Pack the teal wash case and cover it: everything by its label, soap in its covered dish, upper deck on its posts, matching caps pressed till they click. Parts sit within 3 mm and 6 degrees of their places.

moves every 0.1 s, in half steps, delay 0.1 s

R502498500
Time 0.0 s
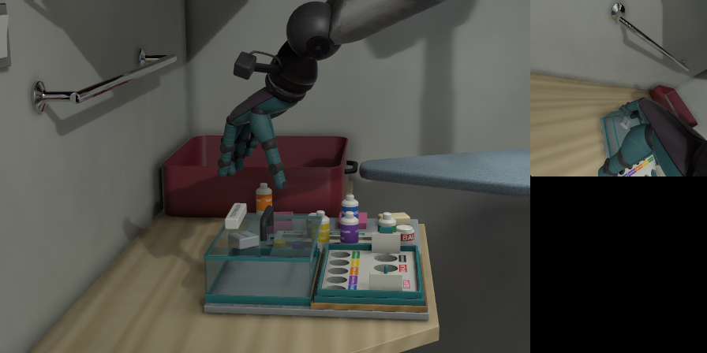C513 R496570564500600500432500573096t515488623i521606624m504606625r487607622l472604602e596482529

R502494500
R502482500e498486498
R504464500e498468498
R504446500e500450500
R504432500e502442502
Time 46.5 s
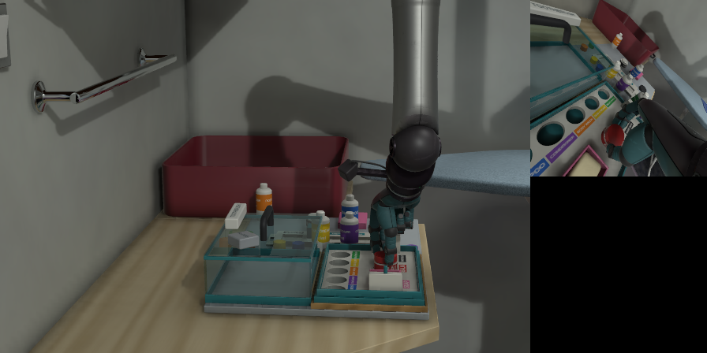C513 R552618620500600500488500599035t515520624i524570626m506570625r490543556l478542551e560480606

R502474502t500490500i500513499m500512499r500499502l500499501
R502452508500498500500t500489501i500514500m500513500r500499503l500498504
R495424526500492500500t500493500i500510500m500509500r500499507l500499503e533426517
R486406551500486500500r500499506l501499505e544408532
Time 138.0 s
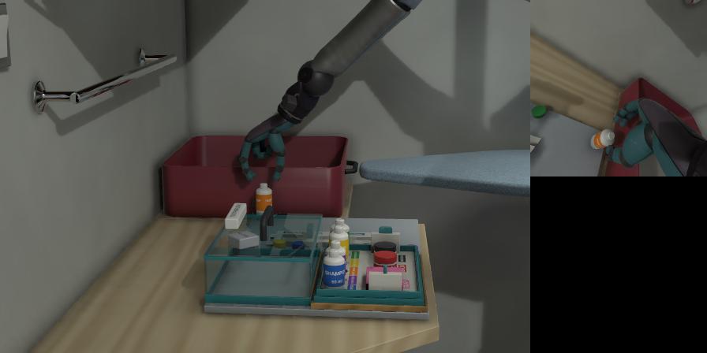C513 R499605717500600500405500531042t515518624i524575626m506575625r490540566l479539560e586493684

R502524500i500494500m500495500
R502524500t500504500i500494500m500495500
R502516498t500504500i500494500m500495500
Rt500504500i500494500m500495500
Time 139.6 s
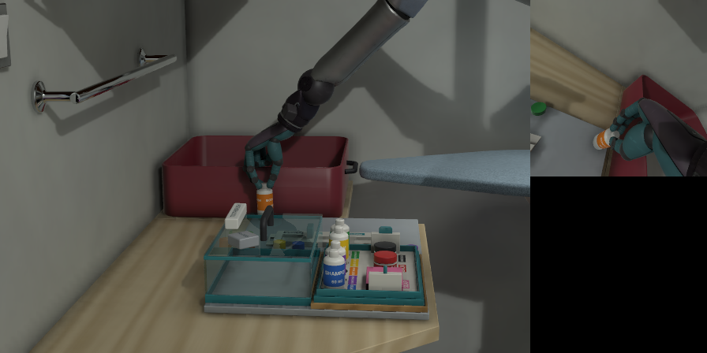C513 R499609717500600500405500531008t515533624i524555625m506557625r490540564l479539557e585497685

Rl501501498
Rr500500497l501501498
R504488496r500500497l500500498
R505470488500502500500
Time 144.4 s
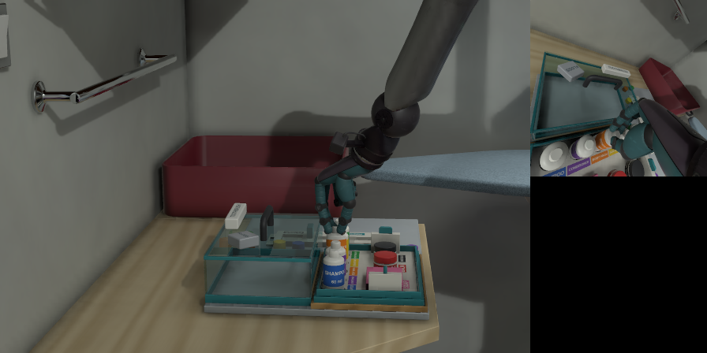C513 R530606619499600500433499575006t514535624i524554626m506558626r490543556l478542551e580479566

R504486492
R504478494
hold
R504488502
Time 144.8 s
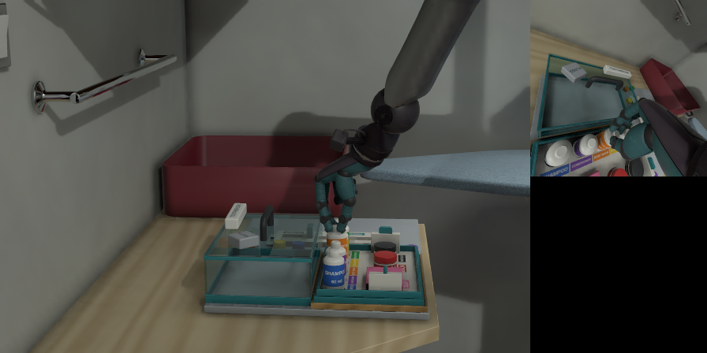C513 R530604617500600500433500574006t515535624i524554626m507558626r490543556l478542551e582478564

hold
hold
Rt501515495m499491496
hold
hold
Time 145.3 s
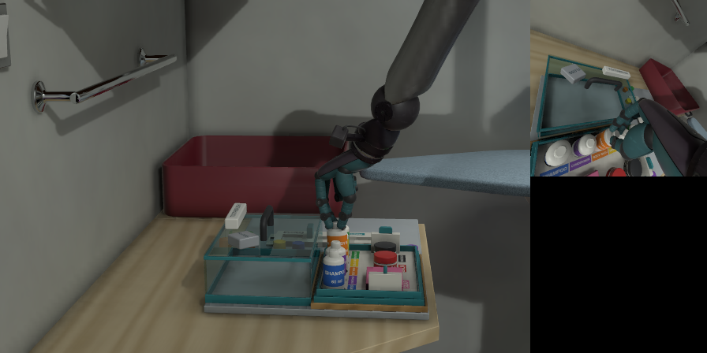C513 R530603617500600500433500574006t515535624i524554626m506558626r490543556l478542551e583477564

hold
hold
R504498504
R506498506
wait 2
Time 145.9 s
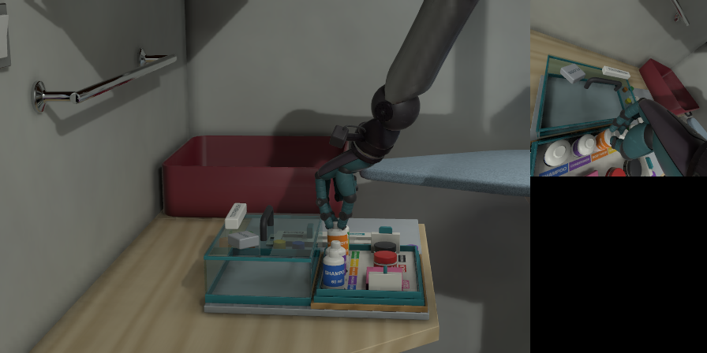C513 R530603617500600500433500574006t514535624i524554626m506558626r490543556l478542551e582477564

hold
Rt500515495
hold
R500502504
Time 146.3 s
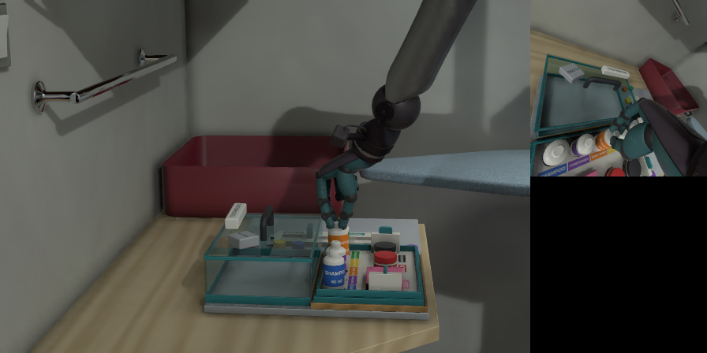C513 R530603618500600500433500574006t514535624i524554626m506558626r490543556l478542551e582476565

R496506510
R495508512
hold
hold
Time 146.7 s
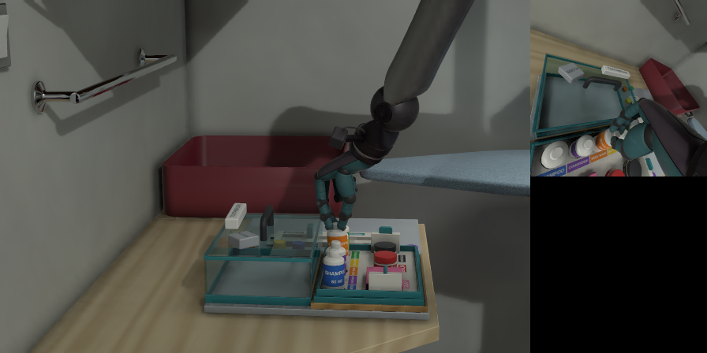C513 R530604619500600500433500574006t513535624i524553626m506558626r490543556l478542551e580476567

hold
hold
R504500500
R504504500
R504512500
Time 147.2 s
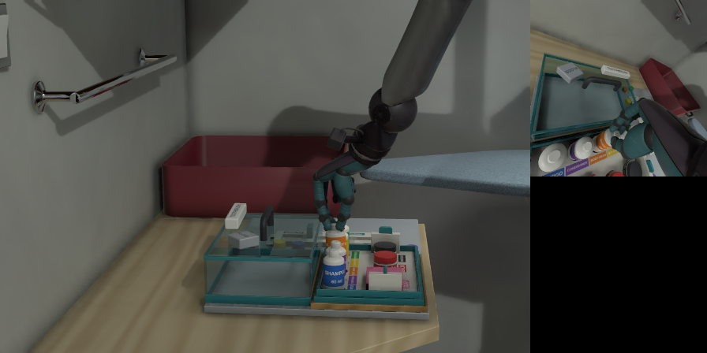C513 R529604619500600500433500574006t513535624i524553626m506558626r490543556l478542551e580477567

R504520500
R504522500
R504518500
R504514496
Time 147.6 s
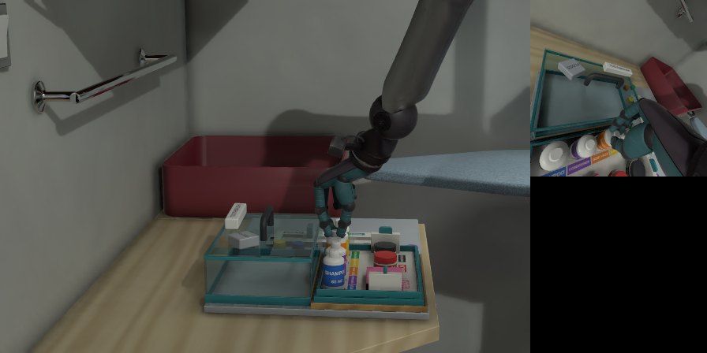C513 R530608619500600500433500574006t513535624i524553626m506558626r490543556l478542551e578478568

R508512492
hold
R508512496500500498500
hold
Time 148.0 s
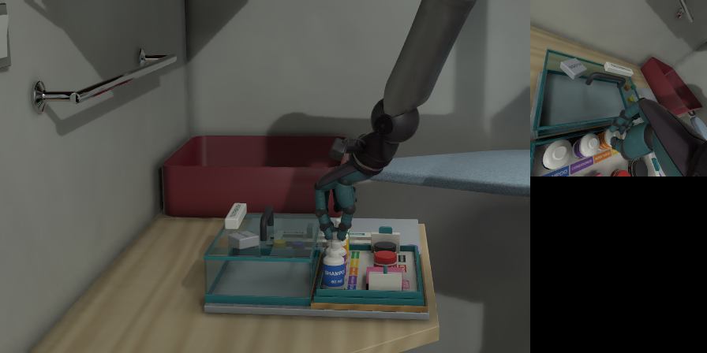C513 R530608618499600500433499574006t513534624i524553626m506557625r490543556l478542551e578479567

hold
hold
hold
R506500502
R506488500
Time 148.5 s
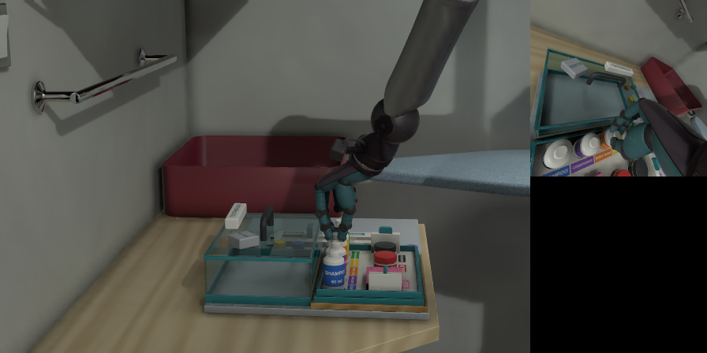C513 R530608618499600500433499574006t513534624i524553625m506557625r490543556l478542551e579480566

R506478502
R504470502
R504474502
hold
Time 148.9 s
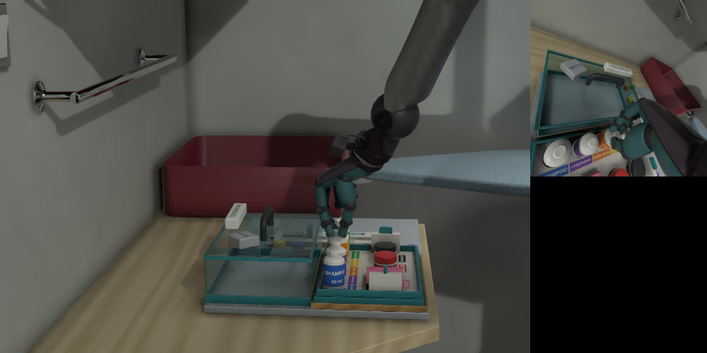C513 R530606618500600500433500574006t513534624i524553626m506558626r490543556l478542551e581478565

hold
hold
hold
R500500506
R496502508
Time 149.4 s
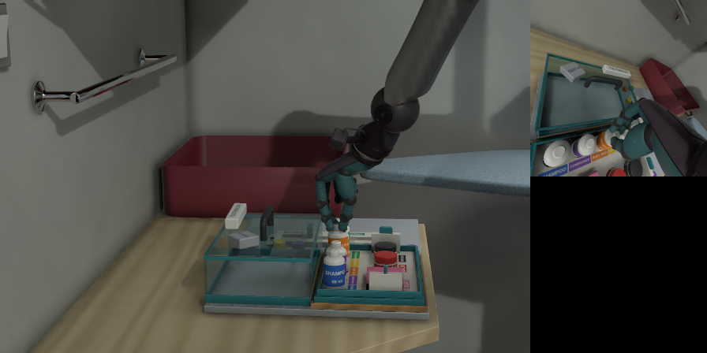C513 R530604618500600500433500574006t513534624i524552625m506558626r490543556l478542551e582477564

R496502508
R498500506
hold
hold
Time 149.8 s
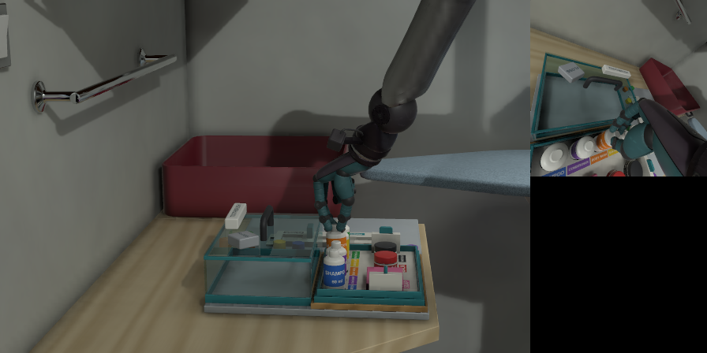C513 R529605619500600500433500574006t513534624i524552625m506558626r490543556l478542551e581478565

Rt502516494i498494497
hold
R504500500
R504502498
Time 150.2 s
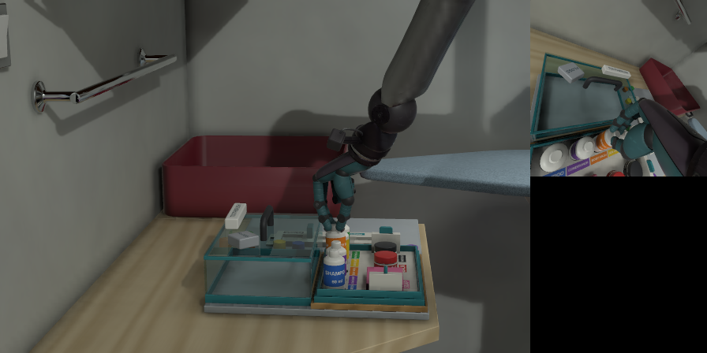C513 R529605619500600500433500574006t513535623i524553625m506558626r490543556l478542551e580478566

R506508498
R504516498
R504520500
R504522500
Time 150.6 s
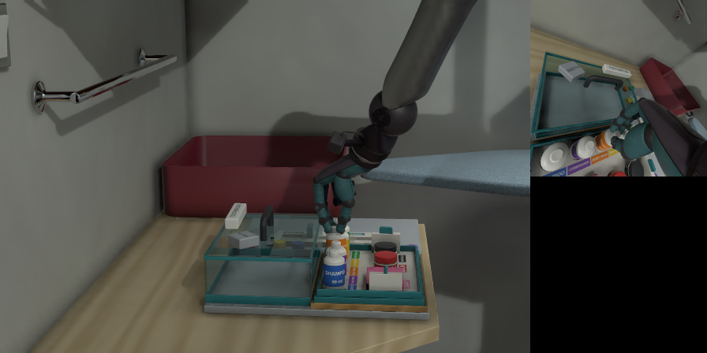C513 R529606619500600500433500574005t513535623i524553625m506559626r490543556l478542551e580478566

R506526496
R508528490t505514496i498493497m500489495
R509528486
hold
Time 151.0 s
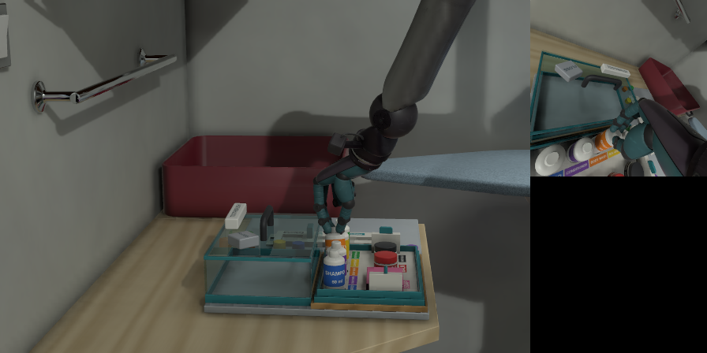C513 R529606620499600501433499575005t511537623i524553625m506561627r490543556l478542551e579479567

hold
hold
R507516486
R507504486
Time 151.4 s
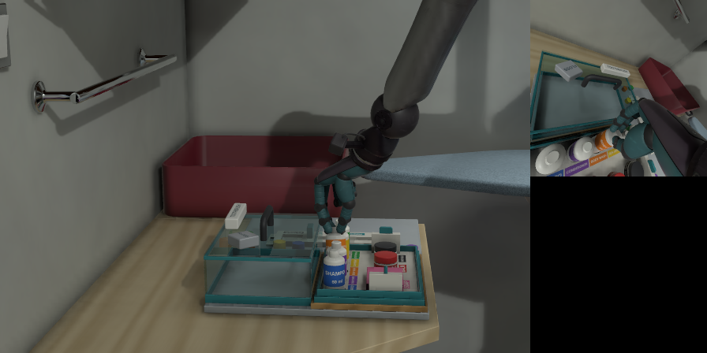C513 R530606620499600501434499575005t511537623i524553625m506561627r490543556l478542551e579479566

R507492488
R506484490
R506486496
R504492502
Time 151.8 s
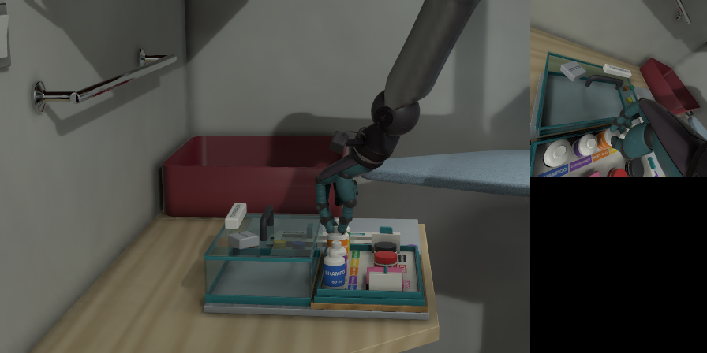C513 R530605617500600500433500574005t513536624i524553625m506559626r490543556l478542551e581478564

hold
hold
hold
Rt502515495m500490496
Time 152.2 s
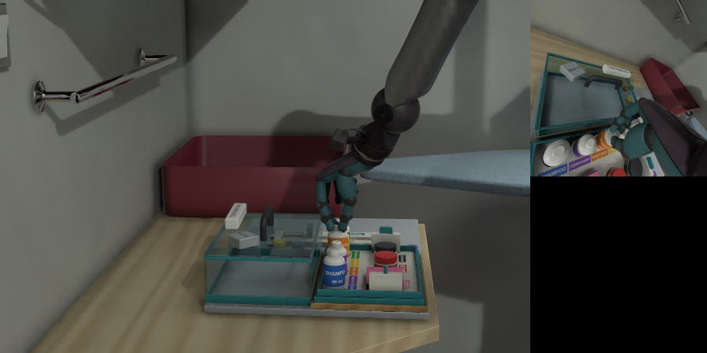C513 R530604618500600500433500574005t513536624i524553625m506559626r490543556l478542551e582477565

hold
hold
R502496502
R502496504
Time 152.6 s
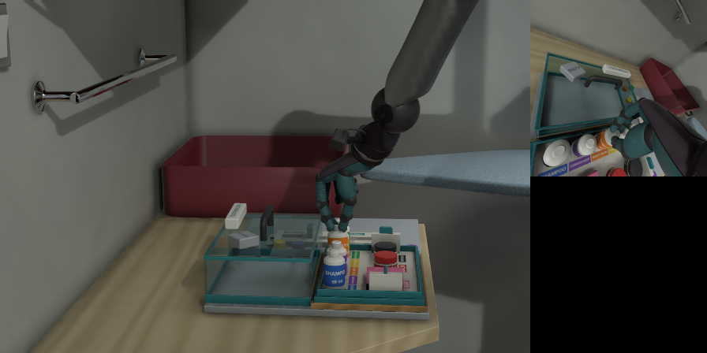C513 R530604618500600500433500574005t513536624i524553625m507560626r490543556l478542551e581477565

R502496508
R502496510
R500498510
hold
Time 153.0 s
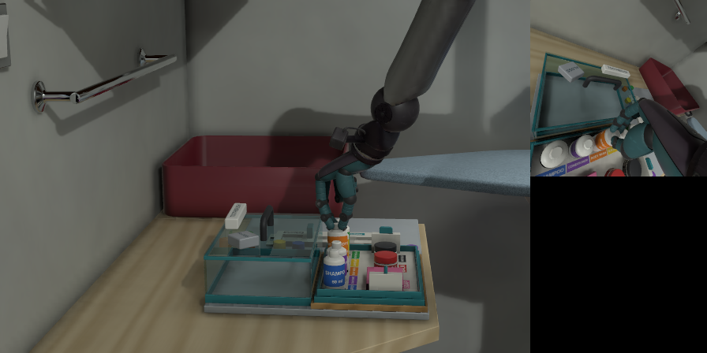C513 R530604618500600500433500574005t513536624i524553625m507560626r490543556l478542551e581477566

R502498504
hold
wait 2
R502502502
R502506502
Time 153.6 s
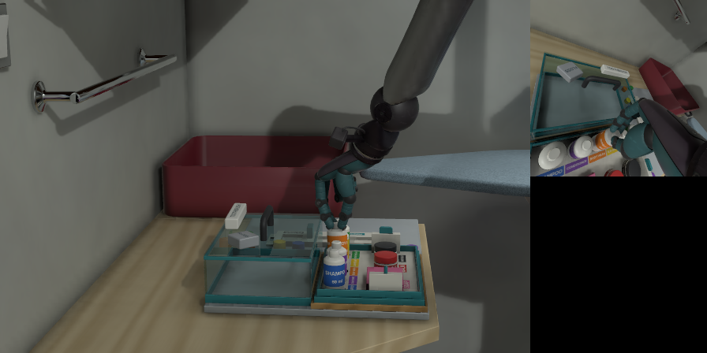C513 R530604619500600500433500574005t513536624i524553625m507560626r490543556l478542551e580476567

R502510502
R504512500
R504514496
R504514492
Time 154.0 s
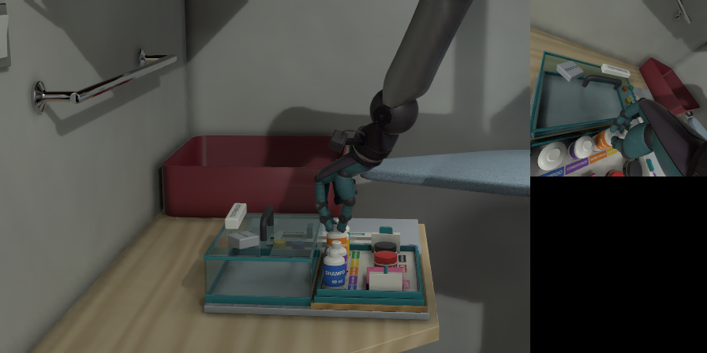C513 R530605619500600500433500574005t513536624i524553625m507560626r490543556l478542551e579477567

R503512488
R503510486
hold
R504504494t502515494i498494498m499491496
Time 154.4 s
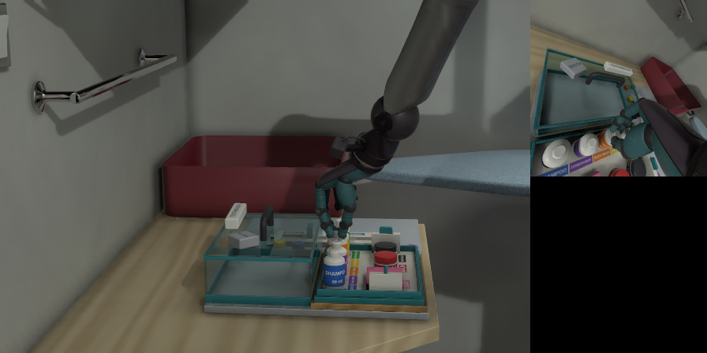C513 R530608617500600500433500574006t513535624i524553625m507559626r490543556l478542551e580480565

hold
hold
hold
Rt501512496i499496499m500494498
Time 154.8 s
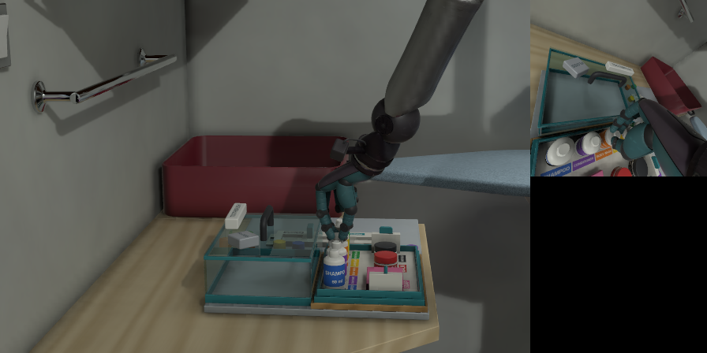C513 R530608617500600500433500574006t513535623i523552625m506559625r490543556l478542551e580481564

R504498502t500504499i500499499m500498499
R504496502t500499500i500501500m500501500
R502492502t500497500i500504500m500503500
R500478502t500495500i500505500m500505500
R496460508t502492500i501512500m500507499r500498503l500498504
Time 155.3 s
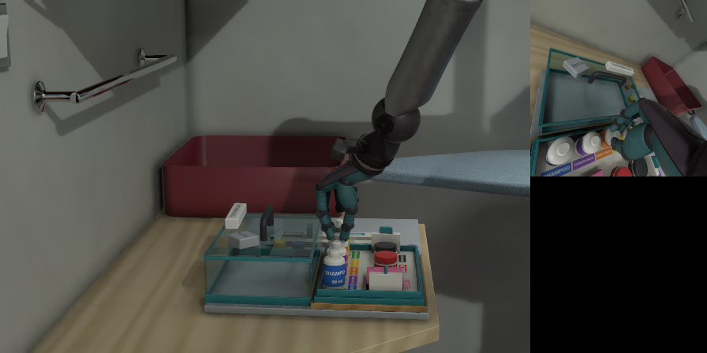C513 R530608617500600500433500574010t512533624i524554625m506561626r490543556l478542551e580480564

R483440529500494500500t502495500i500510500m500505499r500498506l500499503
R464430552500490500500t502498501m500502500r500499504l501498506
R444432581500486500500r500499502l500499503
R430446597500482500500r500500502l500500503
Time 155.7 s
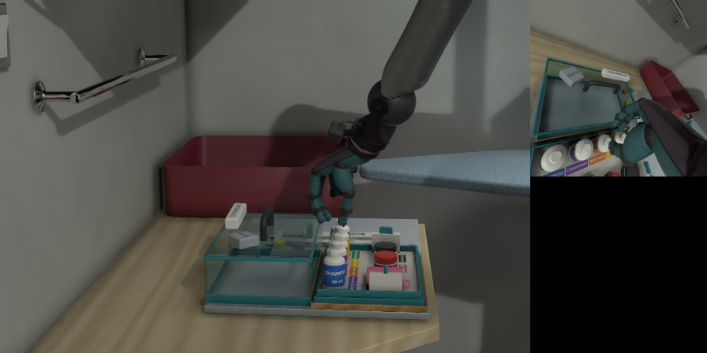C513 R528600620500600500431500573024t514527624i524565625m506567625r490541561l478540554e581474568

R423464608500478502500l500500502
R417478612500478502500r500500502
R417492614498478502500r500500502l501500502
R417506612498478502500r500500502
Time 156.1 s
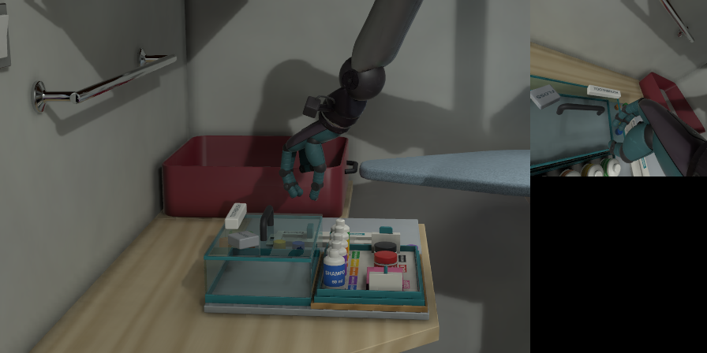C513 R516594636501600500424500565024t514527625i524566625m506566625r490541563l478540558e572465592

R419524610500478502500r500500502l500500501
R423540608500478502500r500500502l500499501
R428562597500480502500
R438580587500484502500r500499501
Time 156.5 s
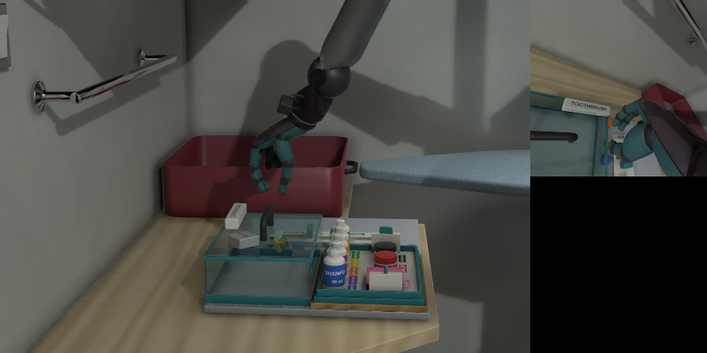C513 R502597653501600500416501555024t514527625i524566625m506566625r490541565l478539559e565469617

R453600568500488502500
R468608548498492502500
R483598527
R493574512
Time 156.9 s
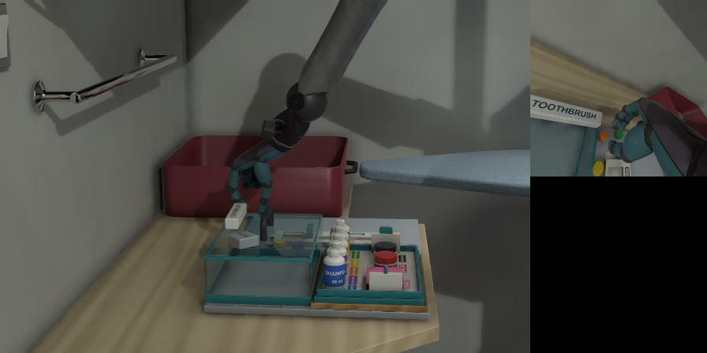C513 R493611666501600500412500548024t514527625i524566625m506566625r490540566l479539560e560484635

R498544504500498502500
hold
hold
hold
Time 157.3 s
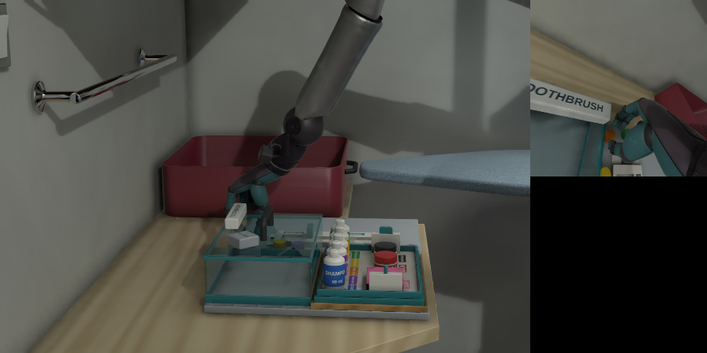C513 R491621667500600500412500547024t514527625i524566625m506566625r490540566l479539560e558492639

R504500500
hold
R504506500t501496500i500504501m500504500
R504514500
R502524500m500503500
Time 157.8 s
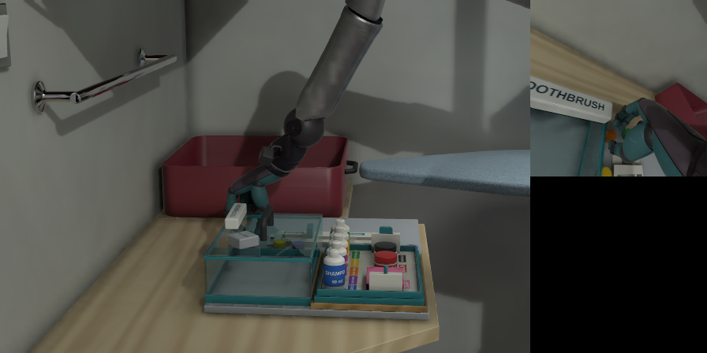C513 R492621667500600500411500546024t514527625i524566625m506566625r490540566l479539560e558493639

R502528500i500501500
R502522500
hold
hold
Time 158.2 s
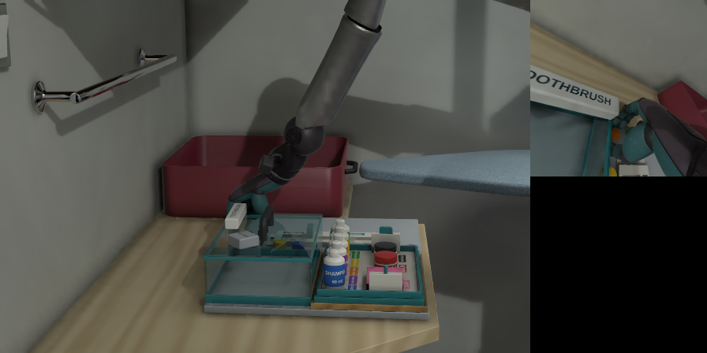C513 R492625667500600500411500546031t515524625i524569626m506570625r490540566l479539560e558497639

R502500502
hold
hold
R502500500t500506500i500494500m500495500
hold
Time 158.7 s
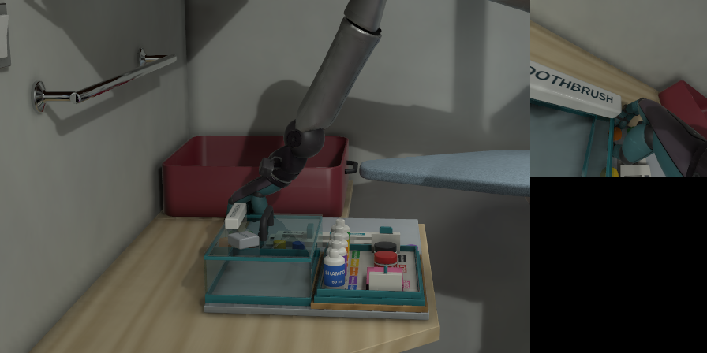C513 R492626667500600500411500546031t515524625i524569626m506570625r490540566l479539560e558497640

Rt500506500i500494500m500495500
Rt500505500i500493500m500495500
Rt500505500i500493500m500495500
Rt500500499i500499500m500497500
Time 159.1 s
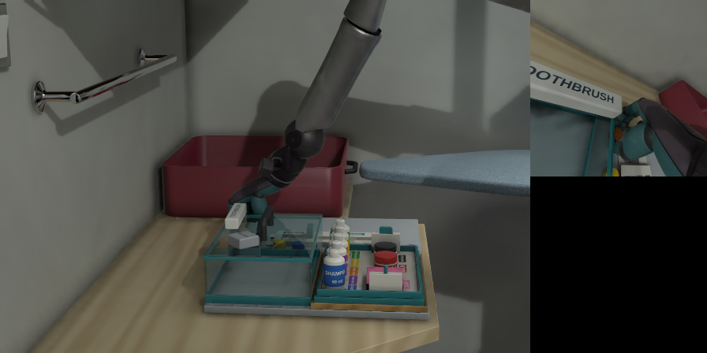C513 R491626667500600500411500546019t515529625i524562626m506564626r490540566l479539560e557498640

R504500502t500508497i499496498m500498498r500500499l500500499
Rt501516495i498494497m500495497r500500497l501500497
Rt502520494i498491497m500493497
Rr500500497l501501497
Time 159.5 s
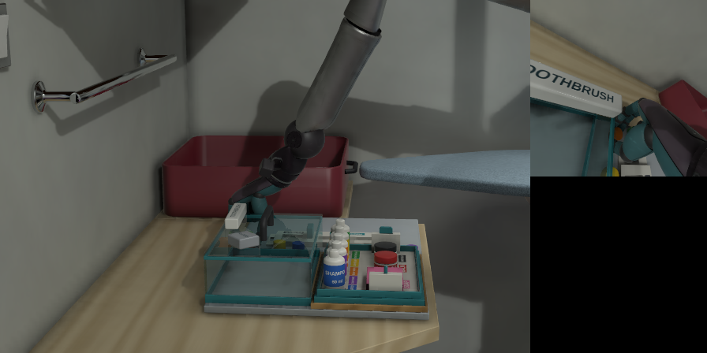C513 R492626667500600500411500546017t515530624i524561626m506563625r490540564l479539558e558498640

R502488500i499491497m499492497r500500497l501501497
R502470500t502517495
R502440500r500500497l500500498
R504406500r500500497l500500498
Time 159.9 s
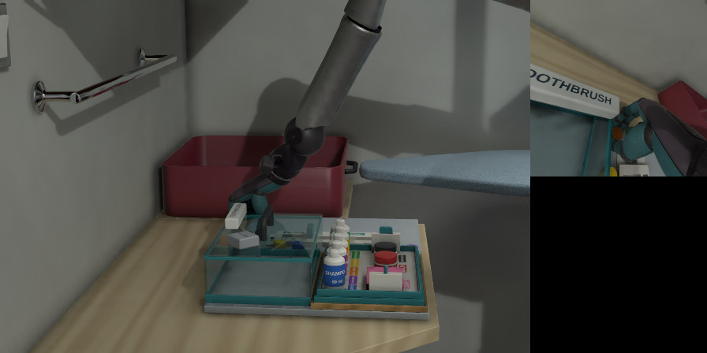C513 R492624667500600500411500546016t515531624i524561626m506563625r491540561l479540555e558496640

R511386487500504500500
R527380469500508500500r500501498l500501498
R545392444500514498500
R563410425500520498500
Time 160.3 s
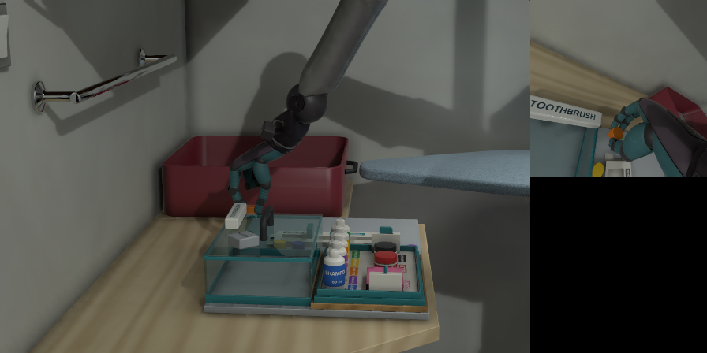C513 R494607664499600500413500549015t515531624i524561626m506563625r491540558l479540552e560482635

R576434408500524500500r499501499l500501499
R584452400500526500500
R589470394500528500500
R591482392500528498500r500501499
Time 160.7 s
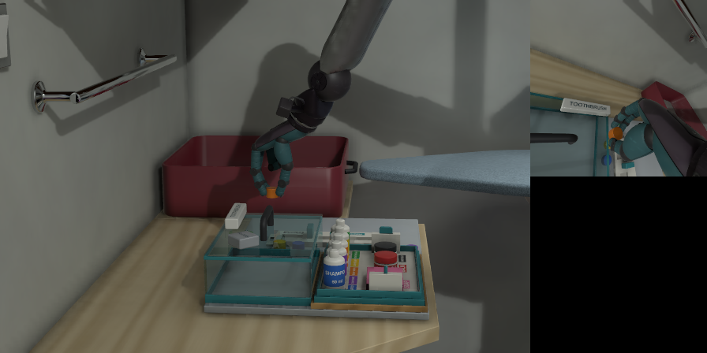C513 R505596649500600500419500559015t515531624i524561626m506563625r490541557l478541551e565469614

R591494390500528498500
R591504390502528500500
R587518394502528500500
R583530398502526500500
